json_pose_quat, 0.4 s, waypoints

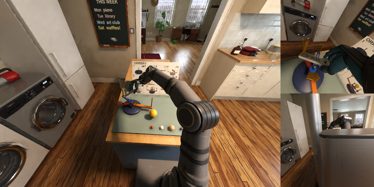R 535 237 1045, -18 25 -95, 81 59 0, 24, tips 13 22 104, 21 58 105, 5 59 105. Base. Head 3 41. Camera 24 163 1475, 75 4 -66, 5 -100 0
{"arm": {"position": [0.535, 0.237, 1.045], "rotation": [0.137, -0.448, -0.881, -0.071], "gripper": 0.024, "thumb": [0.013, 0.022, 0.104], "index": [0.021, 0.058, 0.105], "middle": [0.005, 0.059, 0.105]}, "base": [0.000, 0.000, 0.000], "head": [0.048, 0.724]}

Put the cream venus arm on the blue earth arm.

{"arm": {"position": [0.527, 0.256, 1.010], "rotation": [0.112, -0.417, -0.900, -0.057], "gripper": 0.010, "thumb": [0.016, 0.052, 0.091], "index": [0.018, 0.043, 0.100], "middle": [0.005, 0.044, 0.099]}, "head": [0.047, 0.724]}
